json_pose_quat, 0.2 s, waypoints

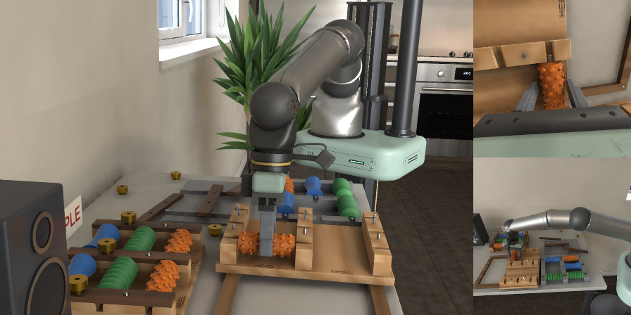R 743 237 54, 12 7 -99, 86 49 14, 50. Base. Camera 1411 676 409, -77 -58 -26, -61 80 2
{"arm": {"position": [0.743, 0.237, 0.054], "rotation": [0.035, 0.503, 0.862, 0.060], "gripper": 0.050}, "base": [0.000, 0.000, 0.000]}

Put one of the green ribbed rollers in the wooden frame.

{"arm": {"position": [0.742, 0.238, 0.074], "rotation": [0.035, 0.501, 0.863, 0.060]}}
